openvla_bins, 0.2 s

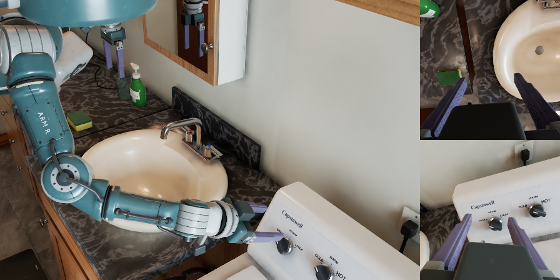R 125 174 969, 69 16 71, 41 72 -56, 60. L -310 -232 1501, -1 84 55, 58 45 -68, 80. Camera 1799, 1 -84 -55

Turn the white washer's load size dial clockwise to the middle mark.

128 139 135 128 128 128 191 128 139 135 128 128 128 255
